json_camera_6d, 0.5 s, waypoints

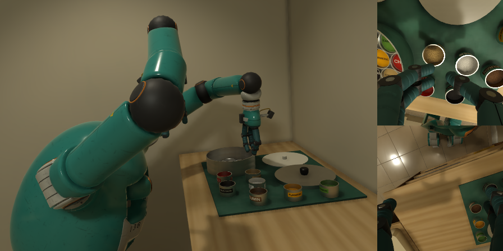R -38 -2 815, 10 97 21, 22 -23 95, 126, tips 0 -75 146, 12 74 147, -12 74 147. L 224 83 1111, 8 95 29, 20 27 -94, 15, tips 0 17 145, 12 -16 146, -12 -16 146. Base. Camera 476, -10 -97 -21
{"right": {"position": [-0.038, -0.002, 0.815], "rotation": [-0.969, 0.053, 0.239, 0.222, -0.227, 0.948], "gripper": 0.126, "thumb": [0.000, -0.075, 0.146], "index": [0.012, 0.074, 0.147], "middle": [-0.012, 0.074, 0.147]}, "left": {"position": [0.224, 0.083, 1.111], "rotation": [0.976, -0.137, 0.168, 0.200, 0.267, -0.943], "gripper": 0.015, "thumb": [0.000, 0.017, 0.145], "index": [0.012, -0.016, 0.146], "middle": [-0.012, -0.016, 0.146]}, "base": [0.000, 0.000, 0.000]}

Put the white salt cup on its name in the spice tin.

{"right": {"position": [-0.039, -0.002, 0.815], "rotation": [-0.969, 0.053, 0.240, 0.222, -0.228, 0.948], "gripper": 0.126, "thumb": [0.000, -0.075, 0.146], "index": [0.012, 0.074, 0.147], "middle": [-0.012, 0.074, 0.147]}, "left": {"position": [0.233, 0.153, 1.034], "rotation": [0.933, -0.166, 0.320, 0.357, 0.286, -0.889], "gripper": 0.015, "thumb": [0.000, 0.017, 0.145], "index": [0.012, -0.016, 0.146], "middle": [-0.012, -0.016, 0.146]}, "base": [0.000, 0.000, 0.000]}
